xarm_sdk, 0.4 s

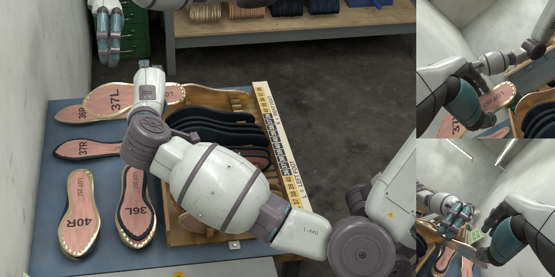R 783 -104 238, 3 70 -71, 0 71 70, 36, tips 21 30 154, 30 86 155, 6 86 155. L 697 -42 172, 0 -73 -68, 2 68 -73, 48, tips 22 -22 153, 29 -91 154, 6 -91 154. Base. Camera 712 1062 993, -10 -75 -66, -99 12 1
right.set_servo_cartesian([782.9, -104.2, 237.7, 135.5, 1.5, 178.7])
right.set_gripper_position(259)
right.move_thumb(21.2, 29.6, 153.5)
right.move_index(30.0, 86.1, 154.9)
right.move_middle(5.7, 86.3, 154.5)
left.set_servo_cartesian([696.9, -42.4, 171.8, -132.9, 0.7, 179.1])
left.set_gripper_position(343)
left.move_thumb(21.6, -22.3, 153.2)
left.move_index(29.4, -90.6, 154.5)
left.move_middle(5.5, -90.9, 154.5)
base.move(0.0, 0.0, 0.0)

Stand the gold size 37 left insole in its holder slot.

right.set_servo_cartesian([785.2, -93.9, 221.7, 135.6, -0.5, 178.2])
right.set_gripper_position(191)
right.move_thumb(21.2, 35.6, 153.5)
right.move_index(30.0, 80.6, 154.9)
right.move_middle(5.7, 81.8, 154.5)
left.set_servo_cartesian([696.5, -42.0, 171.6, -132.9, 0.6, 179.1])
left.set_gripper_position(240)
left.move_thumb(22.6, -44.2, 149.1)
left.move_index(29.2, -75.9, 151.6)
left.move_middle(5.8, -82.7, 152.4)
base.move(0.0, -0.1, 0.0)
